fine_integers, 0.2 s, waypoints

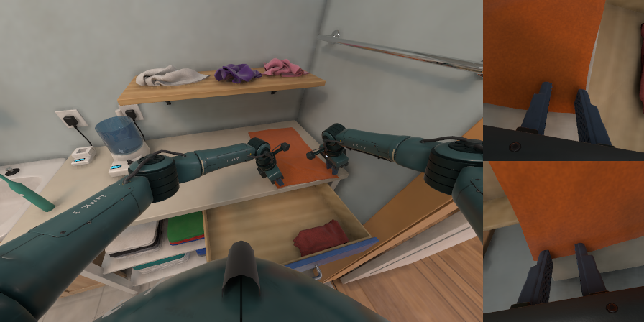R 602 -396 900, 10 -36 -93, 96 26 0, 27. L 541 -153 902, 13 -47 -87, -97 -25 0, 28. Base. Head 0 43. Camera 112 0 1405, 73 0 -68, 0 -100 0
60151,-39575,90018,17082,22409,-3333,2727,54091,-15271,90189,21917,-16984,5771,2804,0,0,0,-14,7490

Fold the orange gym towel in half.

60052,-39576,89619,17078,22412,-3332,2727,54091,-15271,89789,21913,-16981,5770,2804,2,-1,-4,-18,7492
